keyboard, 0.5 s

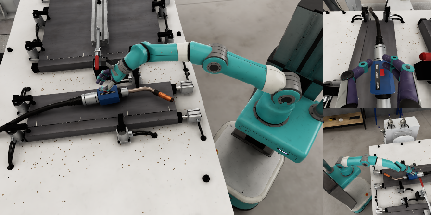R -250 807 666, -78 60 -18, -22 0 97, 19, tips 0 -16 120, 10 17 122, -10 17 122. Camera 969, 0 82 57, 100 1 0

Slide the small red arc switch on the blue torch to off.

> a1 f27 s2 x8 thumb 0 1 1 index 0 -2 1 middle 0 -2 1
